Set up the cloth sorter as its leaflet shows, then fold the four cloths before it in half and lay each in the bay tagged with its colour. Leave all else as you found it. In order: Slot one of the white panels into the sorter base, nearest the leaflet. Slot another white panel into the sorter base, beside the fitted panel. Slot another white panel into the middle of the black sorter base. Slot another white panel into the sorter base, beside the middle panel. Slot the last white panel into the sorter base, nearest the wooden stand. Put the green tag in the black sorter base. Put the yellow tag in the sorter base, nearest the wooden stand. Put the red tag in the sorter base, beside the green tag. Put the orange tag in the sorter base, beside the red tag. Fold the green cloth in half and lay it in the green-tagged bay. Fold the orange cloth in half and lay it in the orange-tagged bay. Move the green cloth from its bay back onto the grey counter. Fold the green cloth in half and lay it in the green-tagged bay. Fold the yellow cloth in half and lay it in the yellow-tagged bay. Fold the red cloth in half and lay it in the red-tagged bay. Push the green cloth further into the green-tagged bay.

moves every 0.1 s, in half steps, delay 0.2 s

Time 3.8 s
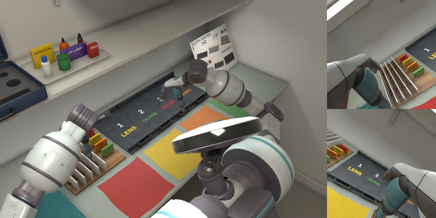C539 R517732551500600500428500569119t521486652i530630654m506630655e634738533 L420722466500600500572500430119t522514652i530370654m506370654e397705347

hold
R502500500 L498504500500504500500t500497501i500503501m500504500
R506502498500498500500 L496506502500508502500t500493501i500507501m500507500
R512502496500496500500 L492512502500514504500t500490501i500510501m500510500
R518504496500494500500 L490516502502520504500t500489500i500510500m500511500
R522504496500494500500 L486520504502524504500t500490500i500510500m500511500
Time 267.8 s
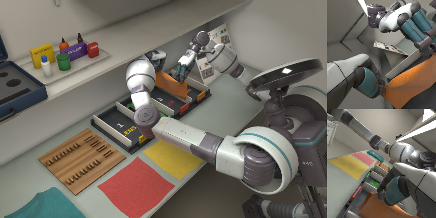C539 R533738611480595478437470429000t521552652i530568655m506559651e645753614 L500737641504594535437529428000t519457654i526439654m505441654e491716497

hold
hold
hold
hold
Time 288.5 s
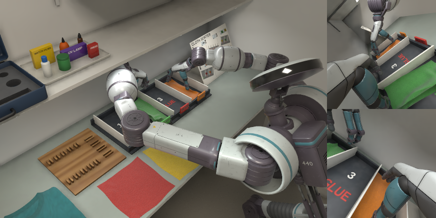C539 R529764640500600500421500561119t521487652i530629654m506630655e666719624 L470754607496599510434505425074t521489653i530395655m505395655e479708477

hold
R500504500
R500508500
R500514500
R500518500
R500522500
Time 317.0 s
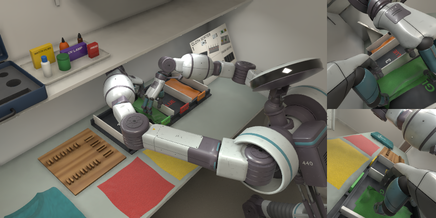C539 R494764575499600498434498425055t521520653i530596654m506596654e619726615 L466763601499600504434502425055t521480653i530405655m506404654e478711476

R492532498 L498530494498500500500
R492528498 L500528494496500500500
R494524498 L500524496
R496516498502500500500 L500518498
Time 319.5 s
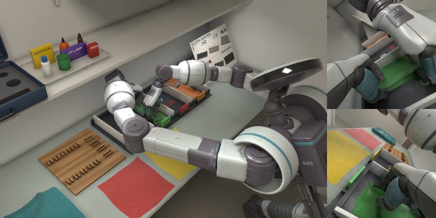C539 R491774574500600500434500425017t522540652i530578654m506578654e616731613 L466774599500600500434500425022t522464653i530422655m506421654e479717476

Rt500498501i500500501m500500501 Lt500494499i500504499m500502499
Rt500495502i500502501m500501501 Lt500502500i500499500m500499500
Rt499495502m500501501 Lt500502501
Rt499495502i500503501 Li500495501
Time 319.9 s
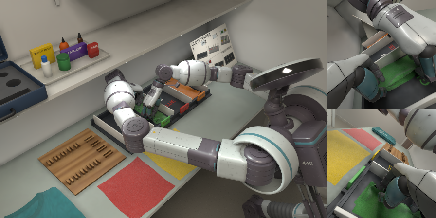C539 R491774574500600500434500425000t522551649i530571652m506572652e616731613 L466774599500600500434500425015t522460652i530426654m506423654e479717476

Rt499490503i500506502m500505502
Rm500505501
hold
hold
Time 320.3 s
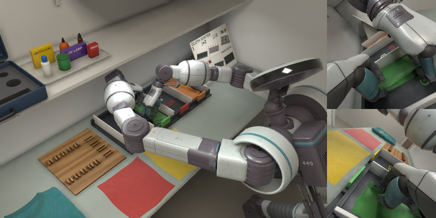C539 R491774574500600500434500425009t522544652i530574654m506574654e616731613 L466774599500600500434500425020t522462653i530423654m506422654e479717476

Rt500499500
Rt500506500i500496500m500496500 Lt500495500i500503500m500503500
Rt500507500i500494500m500495500 Lt500494500i500504500m500504500
Ri500494500m500495500 Lt500494500i500505500m500504500
Rt500506500i500494500m500495500 Lt500495500i500505500m500504500
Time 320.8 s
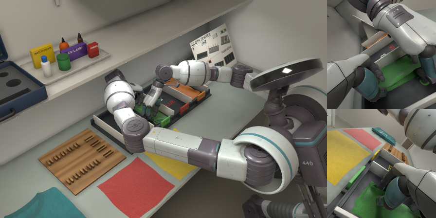C539 R491774574500600500434500425018t521539654i530577655m506577654e616731613 L466774599500600500434500425019t522461653i530423655m506422654e479717476

Rt500505500i500494500m500495500 Lt500495500i500505500m500504500
Rt500505500i500494500m500495500 Lt500495500i500505500m500505500
Rt500506500i500493500m500495500 Lt500495500i500505500m500505500
Rt500506499i500493499m500495500 Lt500495500i500505500m500505500
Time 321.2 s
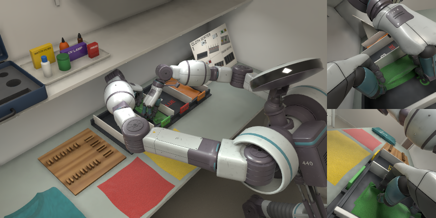C539 R491774574500600500434500425003t521547654i530569655m506571655e616731613 L466774599500600500434500425006t522454654i530429655m506427654e479717476

Rt500508499m500495500 Lt499495500i500506500m500505500
Rt500504499i500495499m500494500 Lt499494499i500506499m500505500
Rt500509497i499492497m500498499 Li500506499m500505500
Rt502519493i499485494m500495497 Lt500497499i500504499m500502500
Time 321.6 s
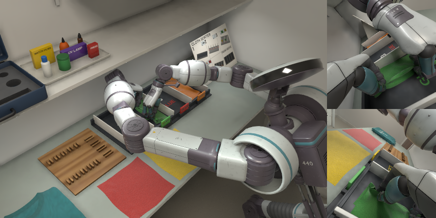C539 R491774574500600500434500425000t521548655i530566656m506566655e616731613 L466774599500600500434500425000t522449654i530434655m506433654e479717476

Rt503530488i499480492m501493495 Lt501489496i499509497m500502498
Rt503534487i499480491m501492496 Lt503478492i499516494m501505497
Rm501494497 Lt504472488i499520491m501508496
Ri494485493
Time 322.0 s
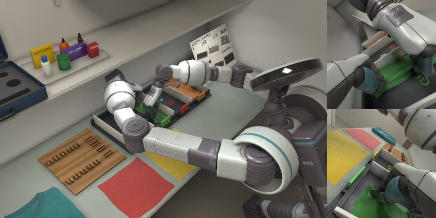C539 R491774574500600500434500425000t521547655i532562655m506561653e616731613 L466774599500600500434500425000t520448654i530436655m506437654e479717476

Ri498482492
hold
Lm501507496
hold
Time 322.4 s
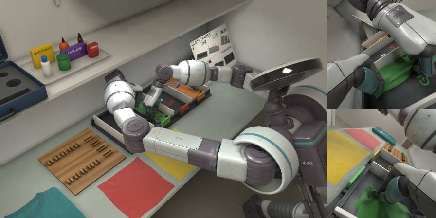C539 R491774574500600500434500425000t517548654i526561654m506563654e616731613 L466774599500600500434500425000t517447653i525436655m506438654e479717476

hold
hold
Li503520492
hold
hold
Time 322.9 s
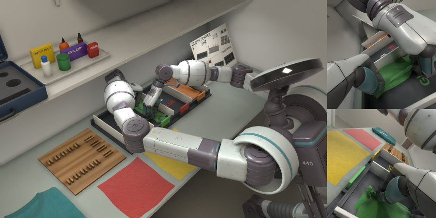C539 R491774574500600500434500425000t519548655i531560654m506563654e616731613 L466774599500600500434500425000t518447653i526436655m506438654e479717476

hold
Li494514493
Li494513494
L500500500i494512494
R500498500 L500498500i494510495
R500496502 L500494500
